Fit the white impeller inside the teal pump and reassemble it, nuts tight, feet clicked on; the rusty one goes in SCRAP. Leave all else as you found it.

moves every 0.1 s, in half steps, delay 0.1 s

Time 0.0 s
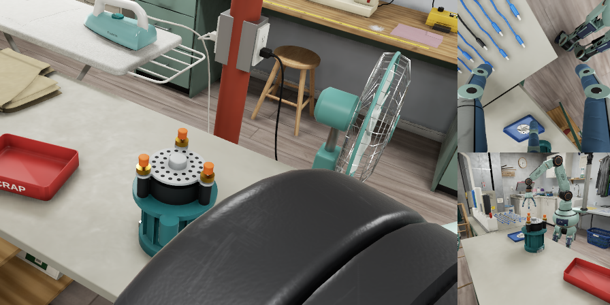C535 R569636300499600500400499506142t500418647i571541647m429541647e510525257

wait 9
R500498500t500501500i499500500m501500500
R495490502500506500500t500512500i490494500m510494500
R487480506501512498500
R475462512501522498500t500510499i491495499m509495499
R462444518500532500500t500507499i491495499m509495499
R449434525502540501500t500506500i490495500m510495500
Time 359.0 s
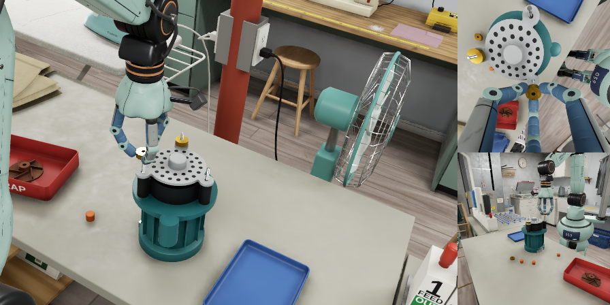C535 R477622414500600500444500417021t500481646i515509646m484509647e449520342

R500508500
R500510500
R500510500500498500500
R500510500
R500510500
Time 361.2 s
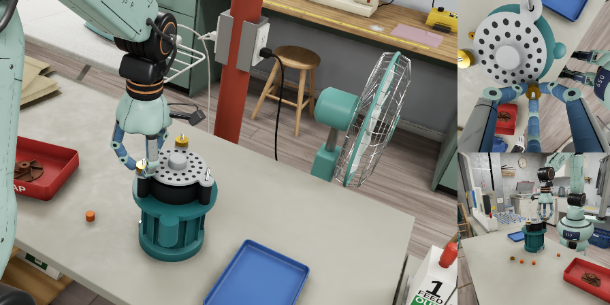C535 R477630414500600500443500418021t500481646i516508646m484509646e450521345

R500500500500580500500t500511495i486493493
R500500500500604500500
R501500498502614501500
R501500498501614503500
R501500498499616502500
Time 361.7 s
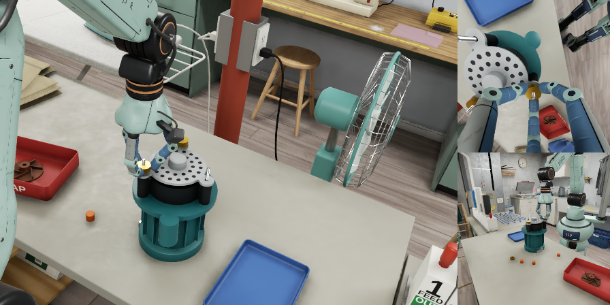C535 R477630415500600500401500490020t500481646i516508646m484509646e450521345

R501500498499616502500
R499500497500618500500
R499500497500618500500
R499500497499618502500
R499500497501616503500
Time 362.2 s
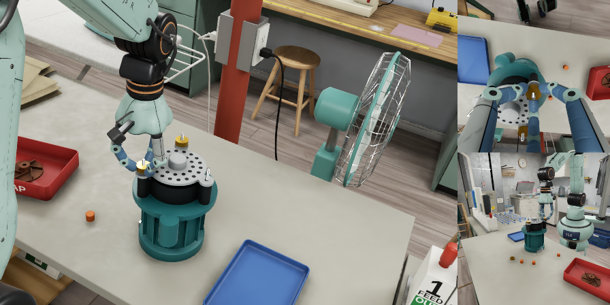C535 R477630415500600500436500577020t500481646i515509646m484509646e450521345

R499500497500618500500
R498500499500616500500
R498500499499616502500
R498500499501616503500
R498500499502616501500
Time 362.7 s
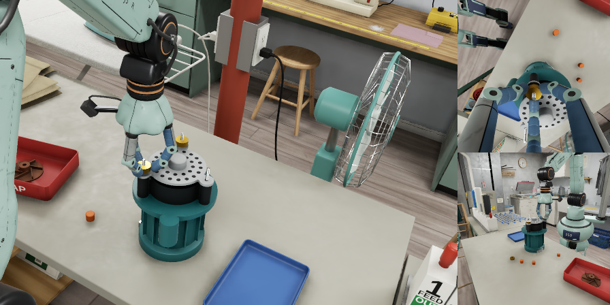C535 R477630415500600500548500588020t500482646i515509646m484510646e451521345

R498500499500618500500
R498500499499618502500
R498500499501618503500t500509496i487491493m513491493
R498500499502618501500
R498500499500616500500
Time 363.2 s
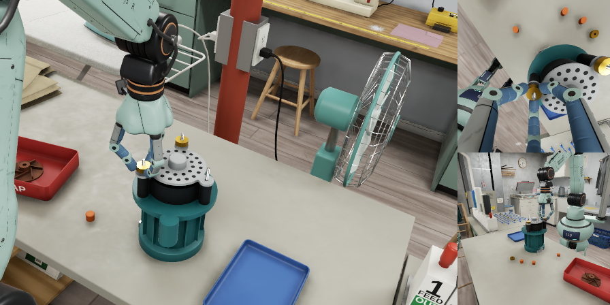C535 R477630414500600500600500509020t500482646i516509646m484510646e451521345

R497500501499618502500
R497500501501618503500
R498500499502616501500
R498500499500616500500i485493492
R499502502500616500500
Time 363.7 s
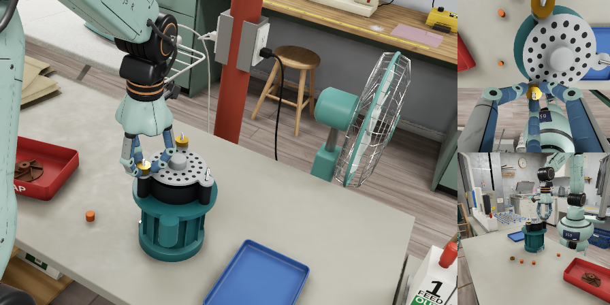C535 R477630414500600500544500410020t500481646i517508646m485509646e450521345

R499502502500608500500
R500500500500568500500
R500500500500526500500
hold
hold
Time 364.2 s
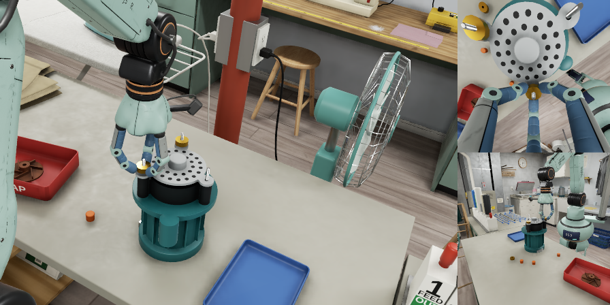C535 R477630414500600500483500402020t500481646i516509646m485509646e450521345

R500500500500486500500t500508497i489495495m509494495
R500500500500466500500t500503499i496498499m503498499
R500500500500432500500t500499500i501500500m499501500
R499500502500400500500t500497500i503501500m498502500
R499502502500386500500
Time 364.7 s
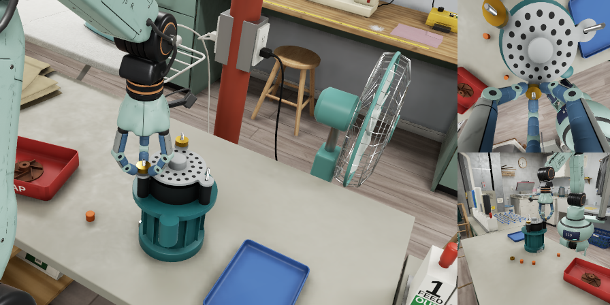C535 R477630414500600500519500402023t500480646i517510647m483509647e450521345

R499500502500382500500t500498500
R500500500500380500500t500500499
R500500500501382498500t500499500i501500500m498501500
R500500500501382498500t500499500
R500498500498380499500t500500501
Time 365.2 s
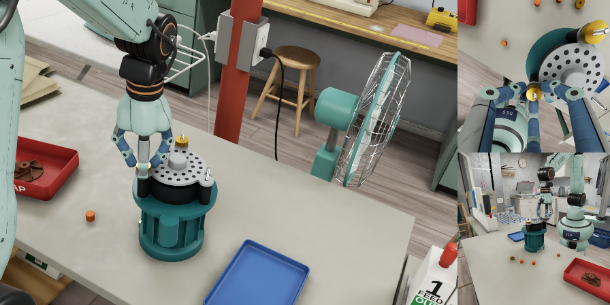C535 R477630415500600500596500473028t500478646i519511647m481511646e451521345

R500500500498382499500t500500501i501501500
R500500500500384500500
R500500500500380500500t500499500
R500500500500382500500
R500500500501382498500
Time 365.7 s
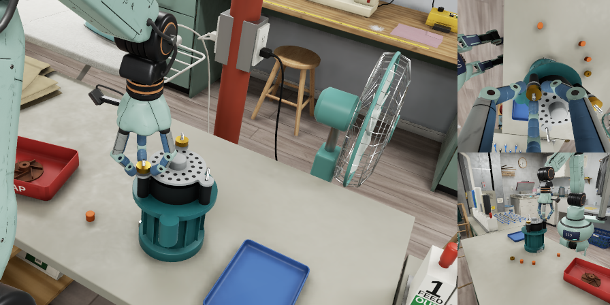C535 R477630415500600500567500575030t500477647i520512647m480511646e451521345

R500500500501382498500
R500498500498382499500
R500498500498380499500
R500500500501382498500
R500500500501382498500
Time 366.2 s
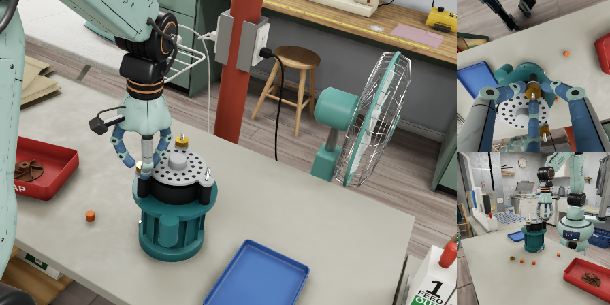C535 R477630415500600500463500593030t500476647i520512647m480511646e451521345

R500500500498382499500
R500500500498382499500
R500500500501382498500
R500500500501380498500
R498498499500382500500
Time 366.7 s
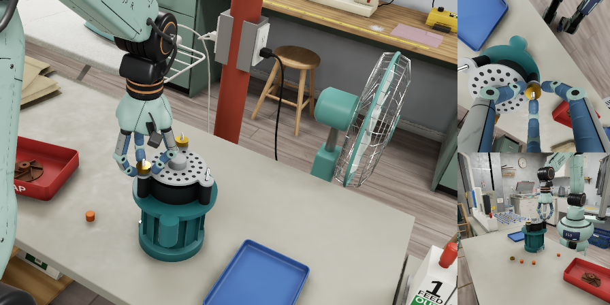C535 R477630415500600500400500509030t500476647i520512647m480511646e450521345

R500500500498380499500
R500500500501382498500
R500500500501388498500
R500498500500430500500
R500500500500474500500
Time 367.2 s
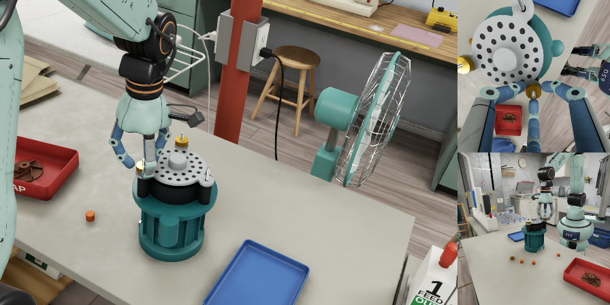C535 R477630415500600500442500418030t500476647i520512647m480511646e450521345

R500500500500496500500
hold
Rt500505500i496498500m504498500
R500500500500502500500
R500500500500506500500t500505500i496497500m504498500
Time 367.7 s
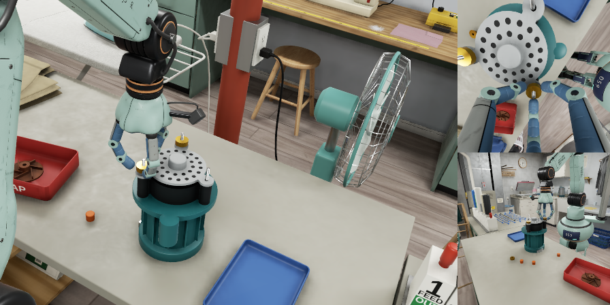C535 R477629415500600500446500416028t500478647i520511647m481511646e450521345

R500500500500510500500t500501500i499500500m504498500
R500500500500518500500t500502499i499499499m501500500
R500502500500556500500t500506498i493496497m505497498
R500502500500598500500t500509496i489494495m509494495
R501500498499616502500t500510496i488494495m509493495
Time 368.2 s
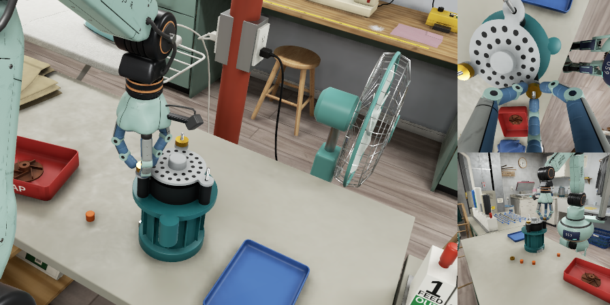C535 R477630415500600500422500437022t500481647i517509647m485510647e450521345

R501500498499618502500t500510495i488494494m510492494
R501500498500620500500t500512495i487493494m512492494
R498500499500620500500m513492493
R499500497502622501500
R499500497501620503500
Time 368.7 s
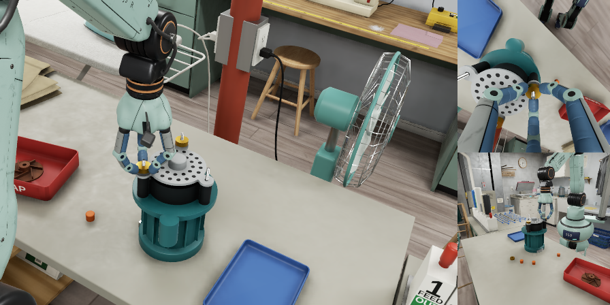C535 R477630415500600500409500542020t500481647i515509646m484509646e450521345

R499500497499620502500i488492494
R498500499499618502500
R498500499500620500500
R498500499500620500500
R496500499501620503500i489491493
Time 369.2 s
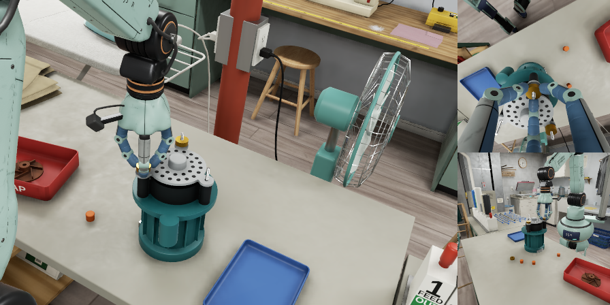C535 R477630415501600500498500600020t500482647i515510646m484509646e451521345

R496500499501620503500
R496500499500620500500
R496500501500620500500
R497500501502620501500
R497500501501620503500
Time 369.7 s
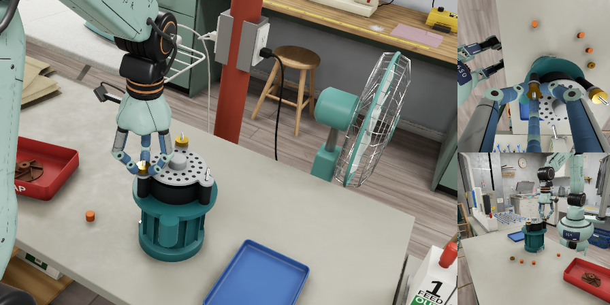C535 R477630414500600500589500545020t500482647i515510646m484510646e450521345

R497500501501620503500t500510495i488490493m514490492
R497500501500620500500
R497500501500620500500
R497500501502620501500
R499500502502620501500
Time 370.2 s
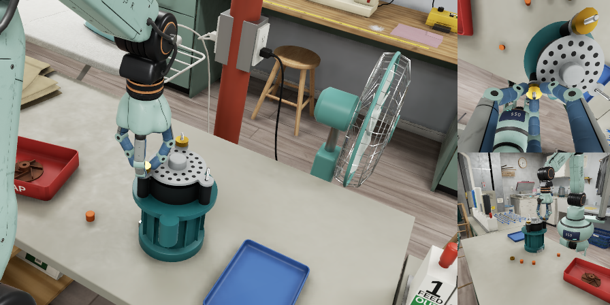C535 R477630414500600500580500440020t500482646i516510646m485510646e451521345

R499500502500618500500
R499500502500620500500
R499500502502612501500m512491493
R500500500502572501500
R500500500500526500500
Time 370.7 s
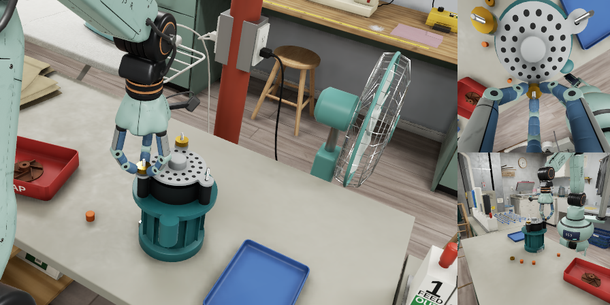C535 R477630414500600500488500401020t500482646i517509646m485509646e450521345

Rt500509496i489493494m510492494
Rt500508497i491495496m507493496
R500500500500498500500t500506498i493496497m506495497
R500500500500486500500t500502499i498498499m502498499
R500500500500468500500t500499500i501500500m499501500
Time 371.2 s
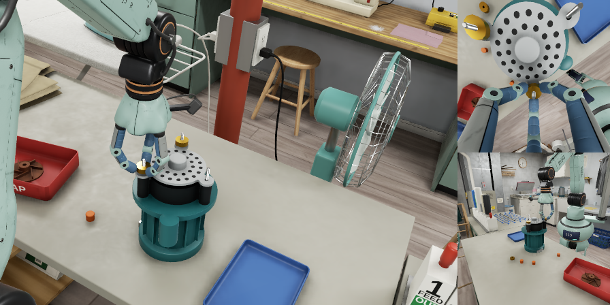C535 R477630414500600500483500401021t500481647i517509647m485509646e450521345

R500500500500434500500t500497500i503501500m498502500
R500500500500400500500t500497500i503501500m498502500
R500500500500386500500
R500500500498382499500
R500500500499382497500m498501500
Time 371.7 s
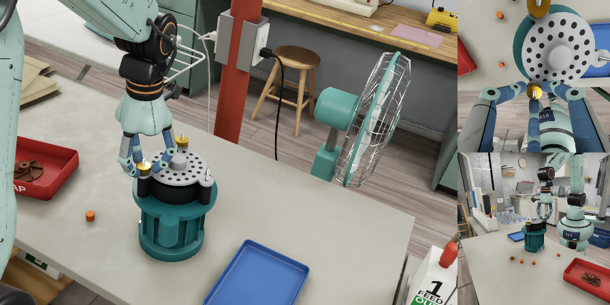C535 R477630414500600500559500419028t500477647i520511647m482511646e450521345

R499500502500380500500
R500500500500380500500
R502500501500380500500m499500500
R500500500500382500500
R500500500500382500500
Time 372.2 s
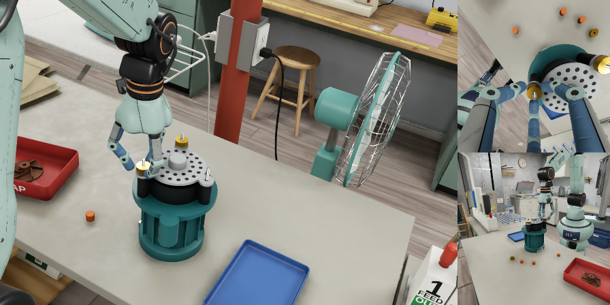C535 R477630415500600500599500517029t500477647i520511647m480512646e450521345

R500500500501380498500
R500500500501382498500
R500500500498384499500
R500500500498382499500
R500502500500380500500
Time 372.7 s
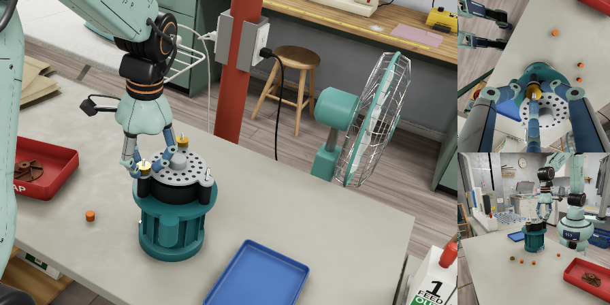C535 R477630414500600500529500596030t500477647i520511647m480512646e450521345

R500500500501380498500
R500500500501382498500
R500500500498382499500
R500500500498380499500
R500500500501380498500
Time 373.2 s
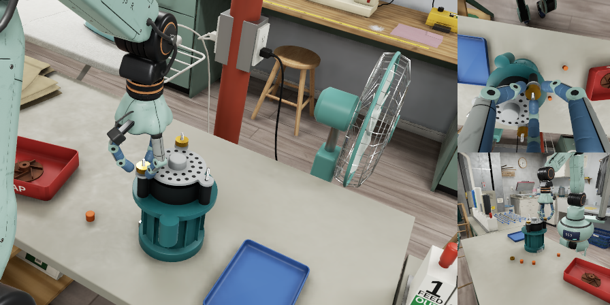C535 R477630414500600500427500569030t500477647i520511647m480512646e451521345

R500500500501380498500
R500500500500380500500
R500500500498382499500
R500500500501382498500
R500500500501382498500
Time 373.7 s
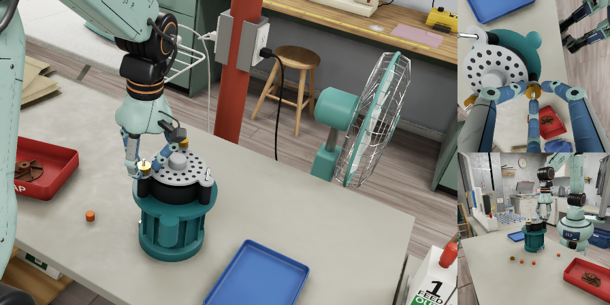C535 R477630415500600500406500465030t500477647i520511647m480512646e451521345

R500500500500390500500
R500500500500432500500
R500500500500474500500
hold
hold
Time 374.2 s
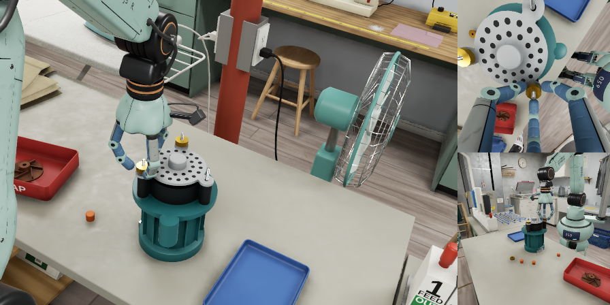C535 R477630415500600500446500416030t500477647i520511647m480512646e450521345

R500500500500504500500t500506500i495498500m504498500
R500500500500506500500
R500500500500508500500t500506500i495497500m504497500
R500500500500520500500t500500499i500500499m504497500
R500500500500558500500m504497500
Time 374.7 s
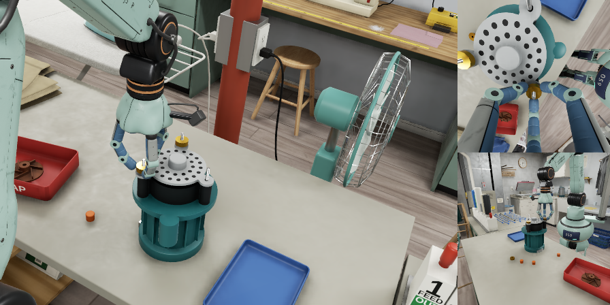C535 R477630415500600500442500419023t500481648i518510648m484510647e451521345

R500502500500596500500t500507497i493497497m503498498
R500502500500616500500t500511496i489494495m507495495
R500500500499620502500t500514495i485491494m511491493
R500500500499620502500t500514494i486491493m512490492
R500500500500620500500m512490493
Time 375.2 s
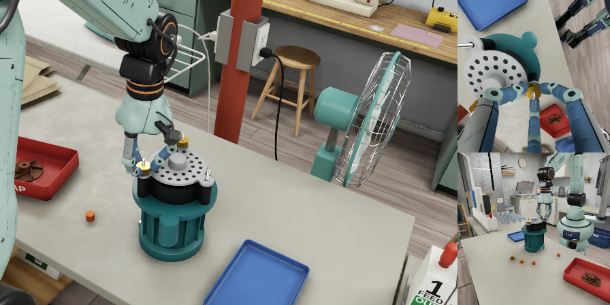C535 R477630415500600500400500498020t500481647i515510646m485510646e451521345

R498500499500620500500
R498500499502620501500i487490493
R500500500502622501500
R498500499501622503500
R498500499499620502500
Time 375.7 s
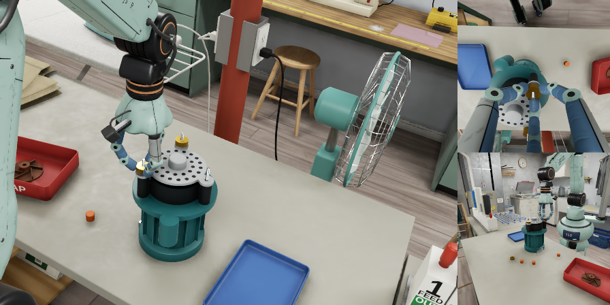C535 R477630415500600500455500589020t500482647i514510646m485510646e450521345

R499500497499620502500
R499500497500620500500i489489493m512489492
R498500499502620501500
R498500499502620501500
R498500499501620503500
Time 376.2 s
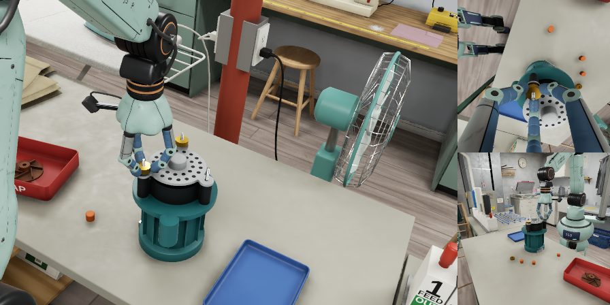C535 R477630415500600500561500579020t500482647i514510646m485510646e451521345

R498500499499620502500
R498500499499620502500
R496500499500620500500
R496500499500620500500
R498500499502618501500
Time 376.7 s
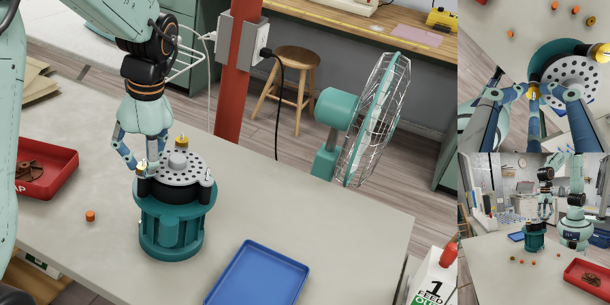C535 R477630414500600500598500480020t500482647i515510647m485510646e451521345

R497500501502620501500
R497500501500622500500
R497500501499622502500
R497500501501620503500
R497500501500610500500
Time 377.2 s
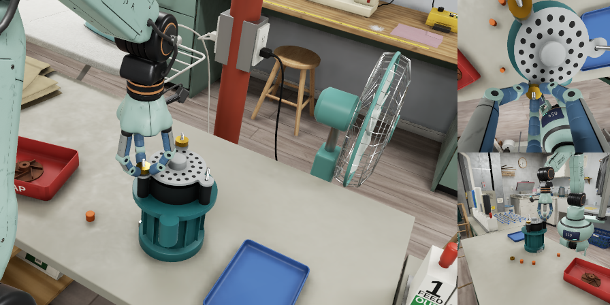C535 R477630414500600500525500403020t500482647i515510647m485510646e451521345

R497500501500572500500t500512495m510488493
R499500502500526500500
hold
hold
R499500502500486500500t500507498i494494497m505494497
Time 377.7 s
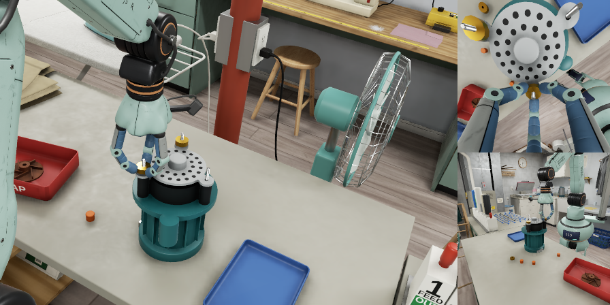C535 R477630414500600500483500402020t500482647i515509647m485509646e451521345

R499500502500468500500t500499500i499500500m501500500
R499500502500432500500t500498500i502501500m498501500
R499502502500398500500t500496500i504501500m497502500
R500502500500382500500m497502500
R500500500500382500500
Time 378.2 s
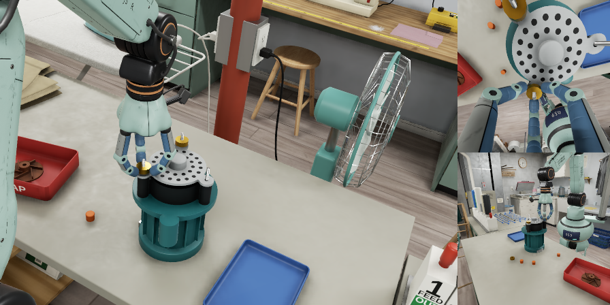C535 R477630415500600500540500408027t500478648i518512647m483511646e451521345

R500500500500382500500m499500500
R500500500501380498500t500499499m499500500
R500500500501382498500t500500499
R500500500498382499500
R500500500498382499500i501500500
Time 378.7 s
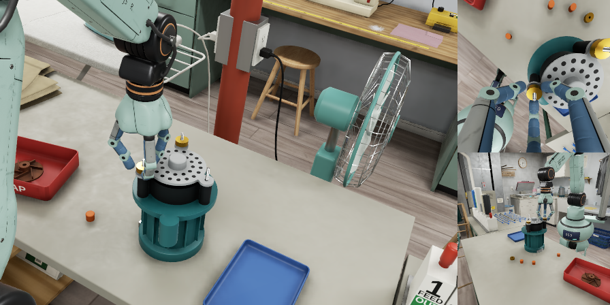C535 R477630415500600500600500495029t500477647i519511647m481512646e450521345

R500500500500382500500
R500500500500382500500
R500500500500382500500
R500500500501382498500
R500500500501382498500
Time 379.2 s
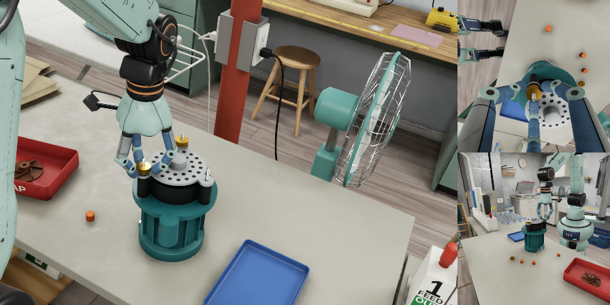C535 R477630415500600500549500587030t500477647i520511647m481512646e451521345

R500500500498380499500
R500500500498380499500
R500500500500380500500
R500500500501382498500
R500500500501382498500
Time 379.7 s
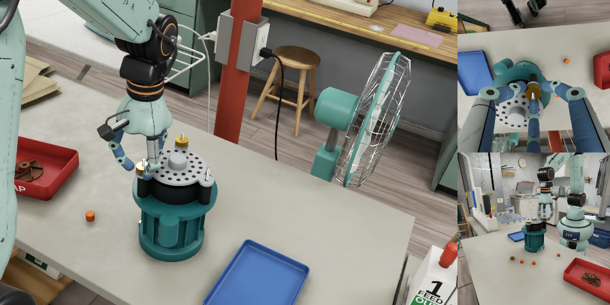C535 R477630415500600500444500583030t500477647i520511647m481512646e451521345

R500500500499380497500
R500500500498380499500
R500500500500382500500
R500500500500382500500
R500500500501382498500
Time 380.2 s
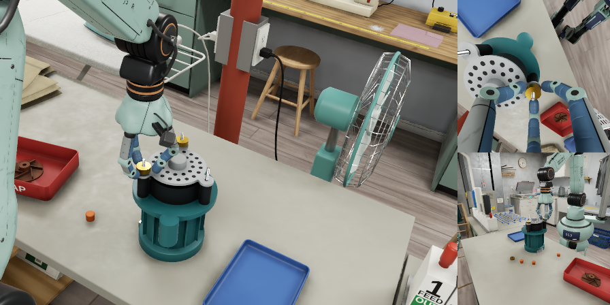C535 R477630415500600500401500487030t500477647i520511647m481512646e451521345

R500500500501382498500
R500500500500390500500
R500500500500430500500
hold
R500500500500496500500
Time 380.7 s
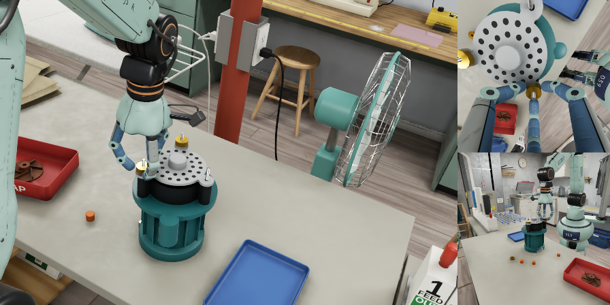C535 R477630415500600500444500417030t500477647i520511647m481512646e451521345

hold
hold
R500500500500502500500t500505500i495497500m504497500
R500500500500506500500
R500500500500510500500t500505500i495497500m504497500
R500500500500520500500t500500499i499500499m504498500
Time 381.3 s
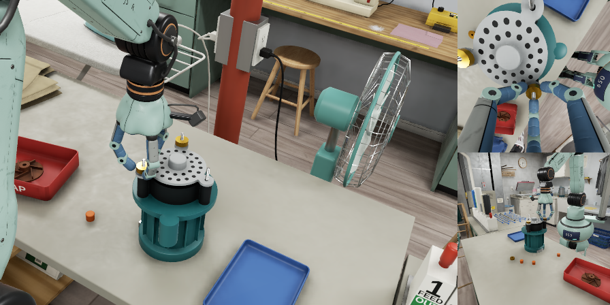C535 R477630415500600500445500416025t500479647i518510647m482510647e451521345

R500500500500556500500t500503499i495497498m503498499
R500500500500596500500t500507497i489495495m507495496
R500500500500616500500t500511496i486492493m511492493
R500500500500620500500t500512495i485492492m512490492
R500500500499620502500
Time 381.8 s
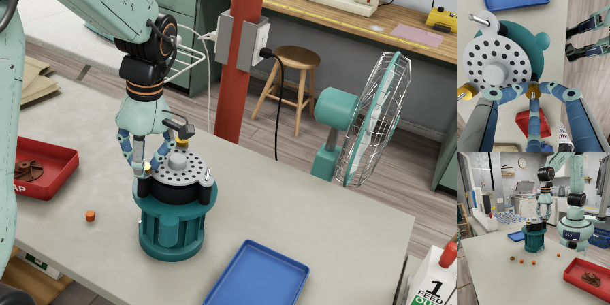C535 R477630415500600500406500465020t500481647i516509647m485510646e451521345

R500498500501620503500
R500498500500620500500
R501498498500620500500i487492493
R501498498501620503500
R501498498501620503500
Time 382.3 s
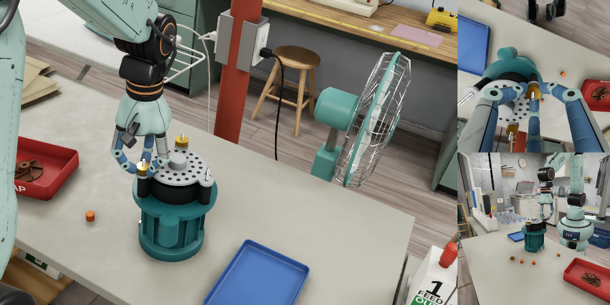C535 R477630415500600500428500570020t500481647i515509647m485510646e451521345

R499498497499620502500
R498498499500620500500m512489492
R498498499500618500500
R499498497502620501500
R499498497501620503500
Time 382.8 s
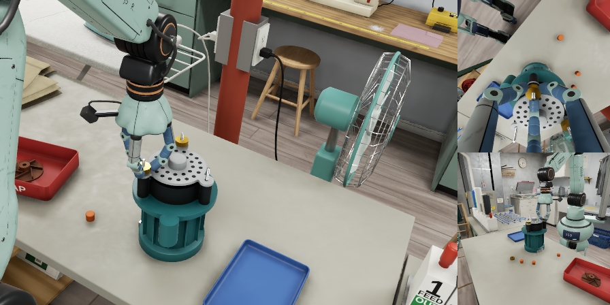C535 R477630415500600500521500598020t500482647i515509647m485510646e451521345

R498498499501620503500
R498498499499620502500
R498498499500618500500
R498498499500620500500m512488492
R498498499502620501500
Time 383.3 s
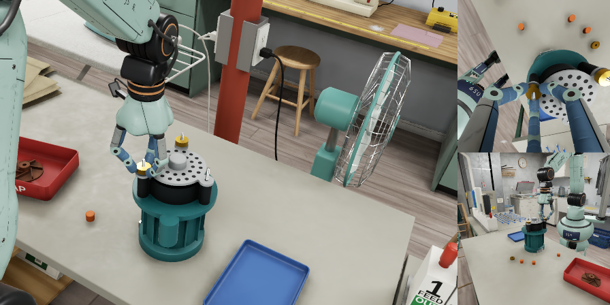C535 R477630415500600500599500514020t500482647i515510647m485510646e451521346

R498498499502620501500
R498498499500620500500
R498498499499620502500
R497498501501622503500
R497498501502620501500
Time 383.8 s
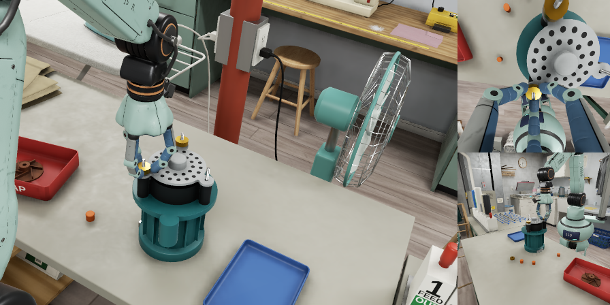C535 R477630414500600500555500417020t500482647i515509647m485510646e451521345

R497498501500612500500
R497498501500570500500
hold
R499498502500504500500i488491494m511488493
hold
